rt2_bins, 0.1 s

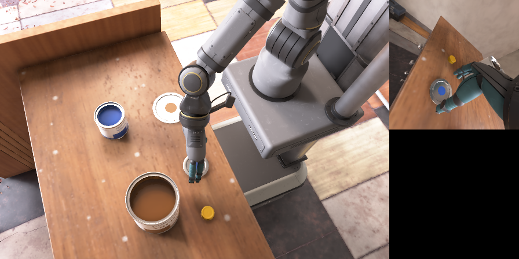R 363 151 39, 0 -1 -100, 42 91 -1, 79, tips 13 -6 104, 18 85 105, 3 85 105. Camera 498 385 735, -21 -40 -89, -92 38 5

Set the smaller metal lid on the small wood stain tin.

0 128 128 128 128 128 128 33 128 127 128 126 130 128 128 111 122
